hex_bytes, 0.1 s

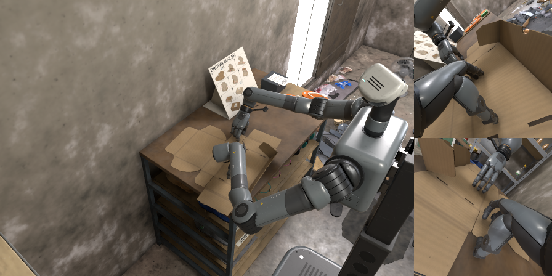R 164 1246 1346, -8 99 -12, -54 -14 -83, 28, tips 17 15 108, 27 76 109, 6 44 75, -13 40 67. L 122 1233 1126, 0 100 4, -47 3 -88, 96, tips 17 12 121, 29 -106 123, 6 -107 125, -18 -107 121. Base. Camera 1249, 0 68 73, 100 0 0

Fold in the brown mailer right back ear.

8028197BA800800800BA880080080080080080080080080080080080080080080080080080018A800800800800800800800800800800800800800800800
